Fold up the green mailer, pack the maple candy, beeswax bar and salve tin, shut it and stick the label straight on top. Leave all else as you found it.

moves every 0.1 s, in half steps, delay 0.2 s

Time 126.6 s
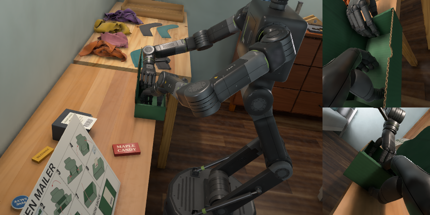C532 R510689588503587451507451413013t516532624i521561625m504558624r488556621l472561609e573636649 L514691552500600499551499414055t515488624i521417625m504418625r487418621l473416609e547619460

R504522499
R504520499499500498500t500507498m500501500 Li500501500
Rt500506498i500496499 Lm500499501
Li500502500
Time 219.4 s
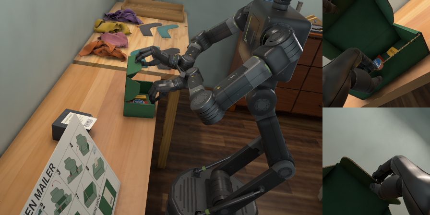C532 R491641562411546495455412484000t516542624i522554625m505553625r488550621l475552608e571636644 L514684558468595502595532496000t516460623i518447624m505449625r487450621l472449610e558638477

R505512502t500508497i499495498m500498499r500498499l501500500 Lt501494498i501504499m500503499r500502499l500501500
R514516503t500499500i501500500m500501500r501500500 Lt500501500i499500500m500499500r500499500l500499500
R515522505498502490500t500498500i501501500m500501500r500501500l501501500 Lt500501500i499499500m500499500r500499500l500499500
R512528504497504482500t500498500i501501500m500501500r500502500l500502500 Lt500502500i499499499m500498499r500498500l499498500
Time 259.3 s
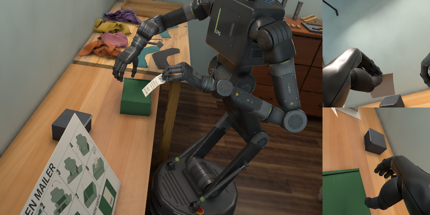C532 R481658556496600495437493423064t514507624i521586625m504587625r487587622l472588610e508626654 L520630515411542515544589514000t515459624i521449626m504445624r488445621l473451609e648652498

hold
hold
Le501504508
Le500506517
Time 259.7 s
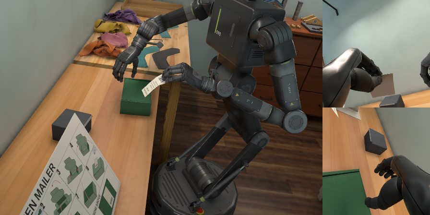C532 R481658556496600495437493423064t514507624i521586625m504587625r487587622l472588610e508626654 L520630515411542516544589514000t515459624i520449625m504445624r488445621l473451609e648652498

Le499508522
Le499506522
Le499506522
Le499506522
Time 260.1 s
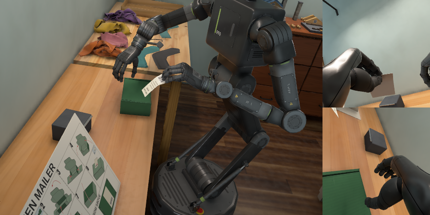C532 R481658556496600495437493423064t514507624i521586625m504587625r487587622l472588610e508626654 L520630515411542516544589514000t515459624i520449625m504445624r488445621l473451609e648653501

Le499506522
Le498506522
Le498508524
Le497508527
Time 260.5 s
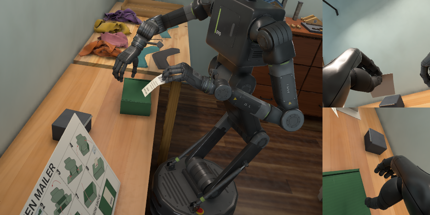C532 R481658556496600495437493423064t514507624i521586625m504587625r487587622l472588610e508626654 L520630515411542516544589514000t515459624i520449625m504445624r488445621l473451609e648655505

Le497508531
Le496508534
Le496508540
R500498506500498500500t501502500i500497500m500497500r500497500l501500500 L498502505e493510543
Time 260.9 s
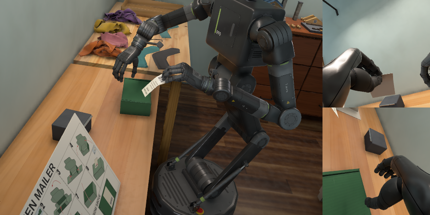C532 R481658556496600495437493423064t514507624i521586625m504587625r487587622l472588610e508626654 L520630515411542516544589514000t515459624i520449625m504445624r488445621l473451609e647656510

R505498541502492499500t501508500i500491500m500492500r500492500l500494500 L485514535499504503500e489508521
R510500579504484499500t500511500i500488500m500488500r500488500l500491500 L472528568498510507500e482506492
R513500604503480497500t500511500i500488500m500488500r500488500l500491499 L463534589497514510500
R515500608503478497500t500510500i500495500m500490500r500493500l500491499 L461538591497514510500
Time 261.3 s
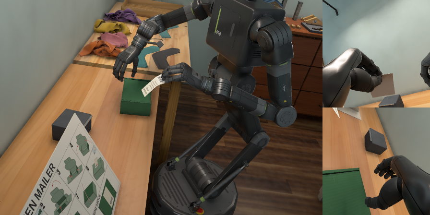C532 R481658558496600495438493421059t515510625i521583625m504584625r487584622l473587610e509625657 L519632517411542516544589514000t515459624i520449625m504445624r488445621l473451609e646658517

R516498605503478497500t500503500i500495500m500495500r500495500l500497500 L463538591497512510500
R515498603503478497500t500503500m500497500r500497500l500495500 L463538589499512509500
R515500603503478497500t500500499i500499500m499500500 L463536589499514509500
R513500604504478499500t500507499i500498500m500498500 L463536589499514509500
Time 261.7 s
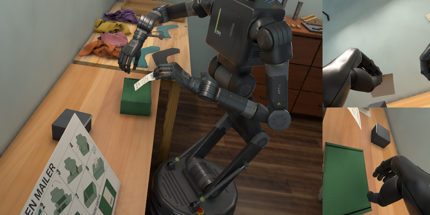C532 R484658580498600497451496413035t515522625i521572625m504571625r487572622l473575609e516614678 L512639536410536523539592508000t515459624i520449625m504445624r488445621l473451609e639659510

R513498604504478499500t500502500i500499500m500499500 L463538589499514509500
R513498598504480499500t500504500i500498500 L463536589500514511500m500503498
R508498561t500499500i501500500 L465536588500514511500
R503500525t500499500 L465534584499514509500
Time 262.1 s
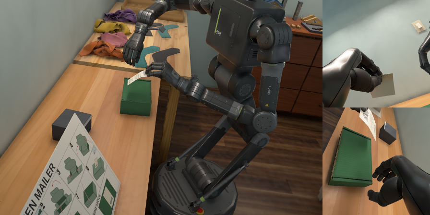C532 R487658601499600499464498407029t515525624i521569625m504569625r487570622l473572609e527598694 L504646554410530531533594504000t515459624i520449625m504445624r488445621l473451609e625661506

R500500500501498497500i500501500 L477522551m501502499
L489508517
hold
hold
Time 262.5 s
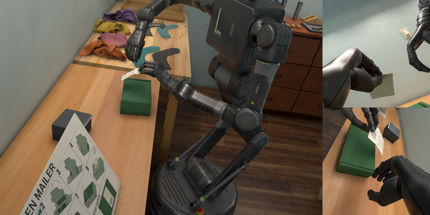C532 R488658610500600499469499405030t515525624i521569625m504569625r487570622l473572609e531591698 L497652570411525538527596501000t515459624i520449625m504446624r488445621l473451609e610662507

hold
hold
hold
R500500494 L500498496
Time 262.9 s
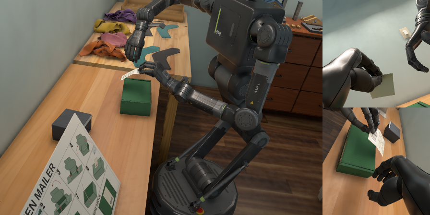C532 R488658610500600500470500405030t515524624i521570625m504569625r487570622l473572609e531591698 L497653571411525539528596501000t515459624i520449625m505446624r488445621l473451609e610662508

hold
hold
R500498496
hold
hold
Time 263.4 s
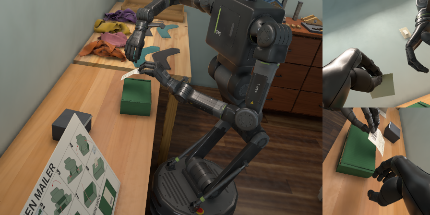C532 R488658609500600500470500405030t515524624i521570625m504569625r487570622l473572609e531592698 L497653570411525539528596501000t515459624i520449625m505446624r488445621l473451609e611662507

L503526497501502502500
L507550495501502504500
L509558495e484494480
L512548498
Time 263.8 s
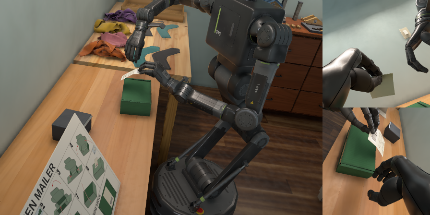C532 R488658609500600500470500405030t515524624i521570625m504569625r487570622l473572609e531592697 L498654571411525539527596501000t515459624i520449625m505446624r488445621l473451609e610662507

L516538498
L521532499
L521526499499500496500
L516524498499500492500
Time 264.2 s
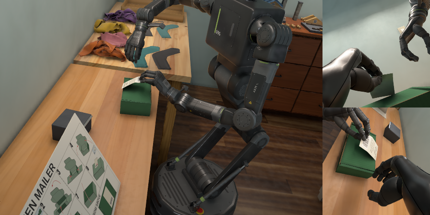C532 R488658609500600500470500405030t515524624i521570625m504569625r487570622l473572609e531592697 L500664570411523540526597501000t515459624i520449625m505446624r488445621l473451609e608661504

L513524500500500487500
L507524497501500487500
L504514499
hold
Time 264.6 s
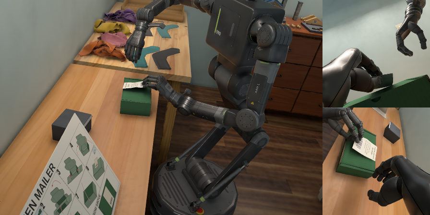C532 R488658609500600500470500405030t515524624i521570625m504569625r487570622l473572609e531592697 L504670570412528539531595501000t515459624i520449625m505446624r488445621l473451609e612661504

L499500498
hold
hold
L502498499506498500500
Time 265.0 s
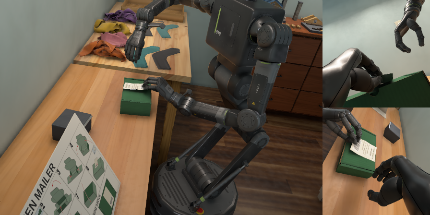C532 R488658609500600500470500405030t515524624i521570625m504569625r487570622l473572609e531592697 L504672570413531540534594501000t515459624i520449625m505446624r488445621l473451609e613661504

L505500502511496500500
L508500504513494500500
L506500504515494499500
L506498504515494499500
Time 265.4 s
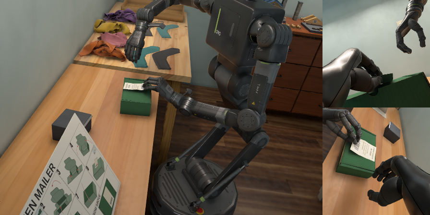C532 R488658609500600500470500405030t515524624i521570625m504569625r487570622l473572609e531592697 L504672570413530540534594504000t515459624i520449625m505446624r488445621l473451609e613662506

L506500504513494500500
L504500500509496501500
hold
hold
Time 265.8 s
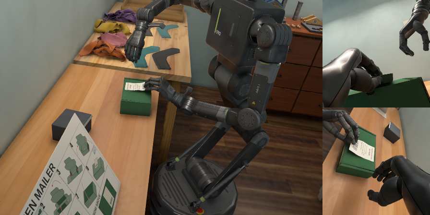C532 R488658609500600500470500405030t515524624i521570625m504569625r487570622l473572609e531592697 L506672572411526538534593515000t515459624i520449625m505446624r488445621l473451609e615662510

hold
R493508458500492500500
R485516420500484500500
R482522400500480500500
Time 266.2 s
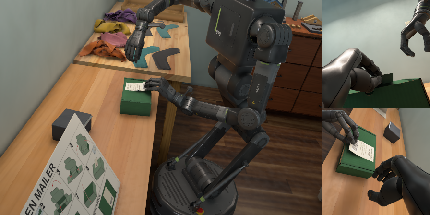C532 R488658609500600500470500405030t515524624i521570625m504569625r487570622l473572609e531592697 L506672572411525538533593517000t515459624i520449625m505446624r488445621l473451609e615663510

R484522406502482499500
R488524411500484500500
R490522416499486503500e458546433
R489524419496488501500
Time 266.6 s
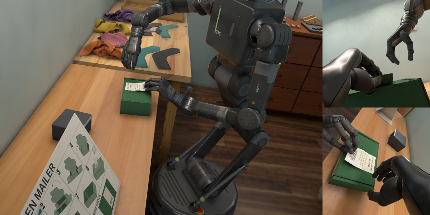C532 R485662592501600500481500402030t515524624i521570625m504569625r487570622l473572609e520608686 L506672572411525538533593517000t515459624i520449625m505446624r488445621l473451609e615663510

R490524423496488501500
R493526436496492501500
R496526455496494501500
R497524475
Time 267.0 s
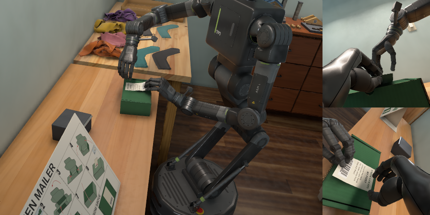C532 R483667576500600498490498401030t515524624i521570625m504569625r487570622l473572609e513617672 L506672572411525538533593517000t515459624i520449625m505446624r488445621l473451609e615662510

R499524492
R501524497
R502522499
R502514499
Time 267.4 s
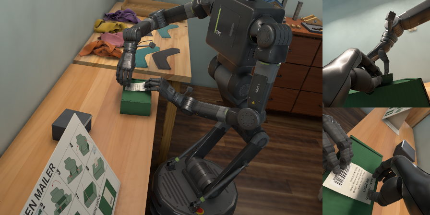C532 R482672570500600497493497400030t515524624i521570625m504569625r487570622l473572609e512621666 L506672572411525538533593517000t515459624i520449625m505446624r488445621l473451609e615662510

hold
R502510499 Lt502493498i500508497m499502500
hold
hold
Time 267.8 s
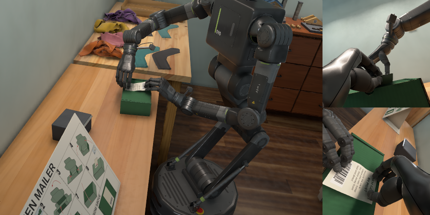C532 R482674570500600497493497400030t515524624i521570625m504569625r487570622l473572609e512622666 L506672572411525538533593517000t515460624i520449625m505446624r488445621l473451609e615662510

Rt499500501 Lt503487496i499510496m500503499r500501500e494500489
L500498500t504479491i499513494m501505497r500502499e480496475
Lt504478491i499514494e468492465
Li498515493m501506497e463488463
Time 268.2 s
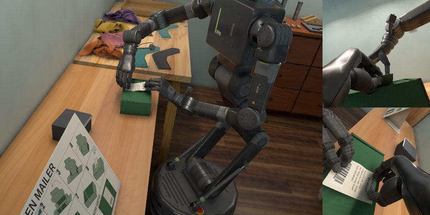C532 R482674570500600497493497400030t515524624i521570625m504569625r487570622l473572609e512622666 L506672572411525538533593517000t514460624i521450625m503446625r488445621l473451609e614662510

Li495513494e458486462
Rm500501500 Lt503485494i495509496m500505498e460486466
L499498496t502496499i502503499m500501499
L496494495t502501500i506501500m500499500r500499500l500499500
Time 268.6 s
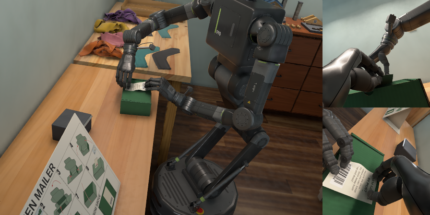C532 R482674570500600497493497400030t515524625i521570625m504569625r487570622l473572609e512622666 L506672572411525538533593517000t515459624i524451625m504446625r488447620l473451609e607660503

L497492497t501502500i503499500m500498500r500498500l500498500
L497492497t501502500i502498500m500498500r500497500l500497500
L497492497t501502500m500497500r500497500l500497500
L497492497t501507500i502487501m500493500r500493501l500490500
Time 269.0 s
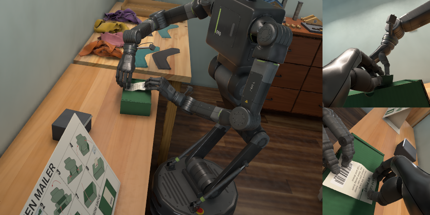C532 R482674570500600497493497400030t515525625i521570625m504570625r487570622l473572609e512622666 L506671572411525538533593517000t514460624i525450625m504445625r488446620l473450609e604659500

L495492498t500513500i500487500m500490500r500490501l500488500
L495492498500500496500t500513500i498488500m500493501
L492494496501500485500t500511500i495495500l500493500
Rm500500501 L492496496501498474500t501507500l500495500e523504500
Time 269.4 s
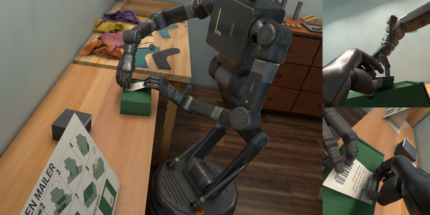C532 R482674570500600497493497400030t515524625i521570625m504570625r487570622l473572609e512622666 L505670572411525538533593517013t515467624i527440626m504438625r488439621l473441609e604659500

L493496498502500465500i497499500
Rt499500500 L493494498501500463500
L491494499499500464500t501500501e533508524
L491494499500500466500t501499501e512504515
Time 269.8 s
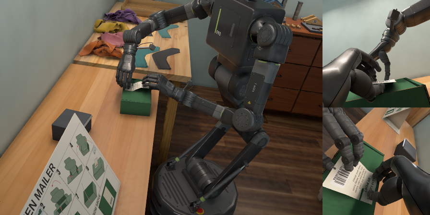C532 R482674570500600497493497400031t515524625i521570625m504569625r487570622l473572609e512622666 L504670571416538538547586517027t514477624i522435626m504434626r488434621l473433609e608660500

L491494499500500466500t501497501
L491496499500500466500t501497500
L489498500499500464500t501497500
L491500499499500464500t501497500
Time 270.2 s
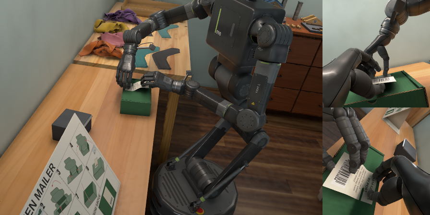C532 R482674570499600497493497400031t515524625i521570625m504569626r487570622l473572609e512622666 L503669571426555538565574518027t515477624i522434626m504434626r488434621l473433609e611661503

L491502499499500464500
L493502498501500468500
L493502498501500478500r499500500
Lt501498500
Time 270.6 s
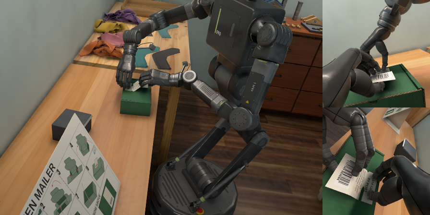C532 R482674570499600497493497400031t515524624i521570625m504569626r487570622l473572609e512622666 L502669571443573538582555518024t515473625i522434626m504434626r488434621l473433609e601658498

L499502498r499501500
Rm500500499 L501502497t501497500
L506502498t501497499
L507500497
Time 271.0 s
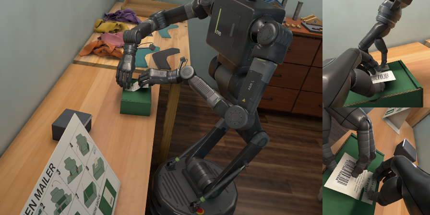C532 R482674570499600497493497400031t515524624i521570625m504569626r487570622l473572609e512622666 L502670571451578538587547517024t515474625i522434626m504434626r487433621l473433609e597657497

L510500498t500498499
Rm500500501 L513498500r501500500
Rt499500500 L517498500t499501500
Rt499500500 L521496499t499503501
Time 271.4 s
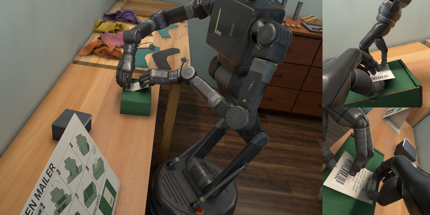C532 R482674570500600497493497400030t515525624i521570625m504569625r487570622l473572609e512622666 L503670571450578538587547518020t516470624i522434626m504434626r487434621l473433609e598657497

L526496497t500504501
Rt497498500 L526494497t500505501
Rt496497500 L516496498t500502500
hold
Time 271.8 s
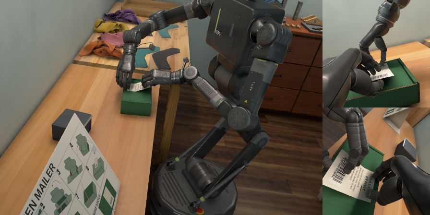C532 R482674570500600497493497400028t517526624i521570625m504569626r487570622l473572609e512622666 L506670571450578538587547518021t515470624i522434626m504434626r488434621l473433609e601657496

Rt496497501
hold
Rt496496501
Rt495496501
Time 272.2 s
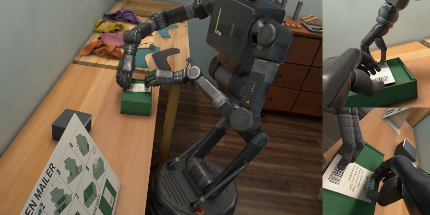C532 R482674570500600497493497400029t517526623i521570625m504569626r487570622l473572609e512622666 L509669571450578538587547518023t515472624i522434626m504434626r488434621l473433609e603658496

L501498497t500501500i499498500m500499500r500498500l500498500
R503500501500496500500t495495501 L518490485t500507500i499493500m500493500r500492500l500492500
R509488501500492500500 L538478469t500508500i500492500m500491500r500491500l500491500
R524484502 L540474453t500507500e538484454
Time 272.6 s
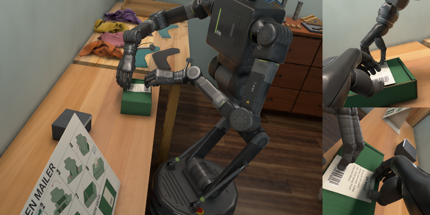C532 R482674569500600497493497400029t516526624i521570625m504569626r487570622l473572609e512622666 L509669571450578538587547518023t515472624i522434626m504434626r488434621l473432609e603658496

R542488499t501500500 L530474442499502498500e529478446
R547498500t503502500 L515476432495506498500
R538504499 L507476427490508497500
R521508499t502502500 L501480434487512499500e482436413
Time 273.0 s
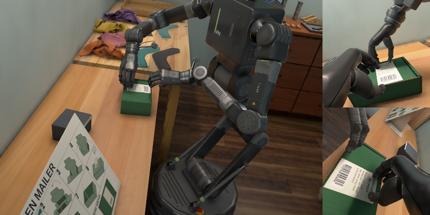C532 R487672570500600497496497400033t512521625i521570625m504569626r487570622l473572609e512621668 L515665563451578538587546517039t515480624i521426626m504425626r488425621l473424609e609655488

R509514501 L501484444487512499500e449406397
R502514499500498500500 L499488451487512499500e421376391
R502514499 L499490451486512497500e416358401
R502514499t500501499 L501490444484514497500e429348418
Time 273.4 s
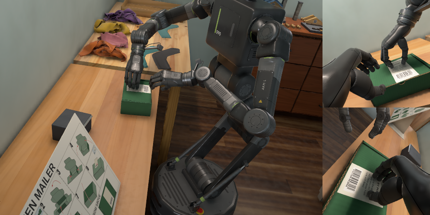C532 R492674570500600497496497400031t515524625i521570625m504569626r487570622l473572609e514622669 L517661551454582535588546507040t515480624i521426626m504425626r488425621l473423609e605642470

R503514501 L501490440482516496500e448352436
L500490436480516497500e469366452
Rt500502500 L499490430477520500500e495382463
Ri500499500 L499488406467528504500e533388462
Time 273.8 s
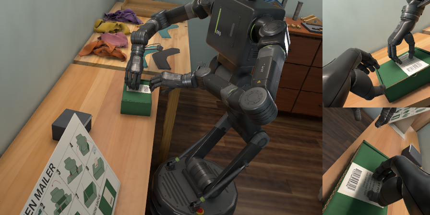C532 R492675570500600497497497400032t515523624i521570625m504569626r487570622l473572609e514622669 L517659540458586530589545494040t515480624i521426626m504425626r488425621l473423609e591613453

R503508501t501506499i500497499m500498499 L498490398463530505500e552408468
R504494500t501509499i500495499m500497499 L500492432475520503500e538444482
R515484501
R534484500t500498501i500502501m500502500 L500498500498502501500
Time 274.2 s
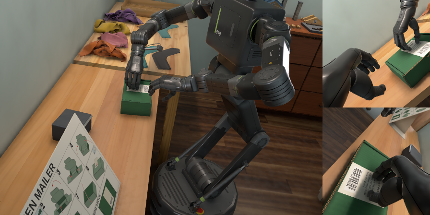C532 R492675570500600497497497400031t515523624i521569625m504569625r487570622l473572609e514622669 L517658522461590519585543470040t515480624i521426626m504425626r488425621l473423609e595592446

R551494505
R553502504
R539506502
R522518501
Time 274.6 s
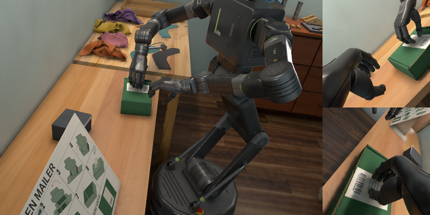C532 R498673570500600497497497400026t515527624i521568625m504569625r487570622l473572609e515622671 L517658519461591516584542465040t515480624i521426626m504425626r488425621l473423609e597590445

R509524501
R502518499
hold
R501514502
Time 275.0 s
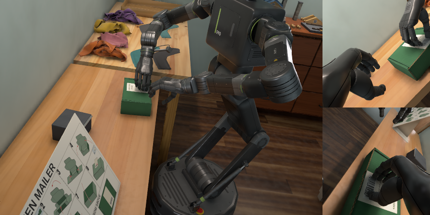C532 R503675570500600496497496400030t515524624i521569626m504570625r487570622l473572609e517623672 L517657519461591516584542465040t515480624i521426626m504425626r488425621l473423609e597589445

R501510502
R501496502
R501480502
R500466500
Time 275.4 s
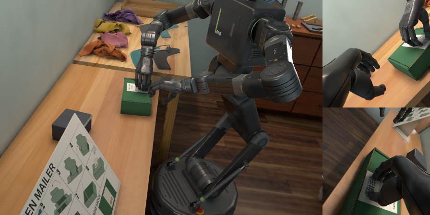C532 R503675570500600497497497400030t514525624i521569626m504570625r487570622l473572609e517623672 L517658519461591516584543465040t515480624i521426626m504425626r488425621l473423609e597590445

R502460510500506500500
R506460538500518500500
R512462566502530499500
R514464582502536499500
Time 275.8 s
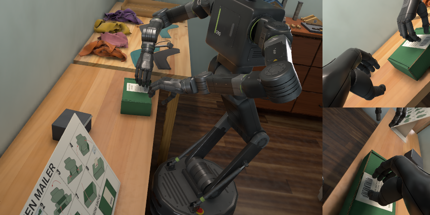C532 R503669572500600497494497400030t515525624i521569626m504570625r487570622l473572609e516621673 L517658519461591516584542465040t515480624i521426626m504425626r488425621l473423609e597590445

R514466582502538499500
R514466582502538499500
R513466581502538499500
R513464581504538499500
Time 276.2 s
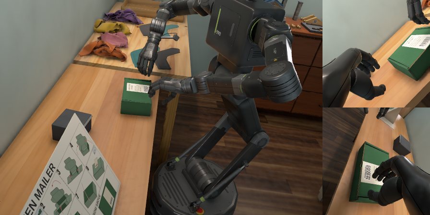C532 R506662588500600498469498405030t515525624i521569626m504570625r487570622l473572609e524611687 L517657519461591516584542465040t515480624i521426626m504425626r488425621l473423609e597590445

R509470571504534499500
R505482543502520499500
hold
L499500498
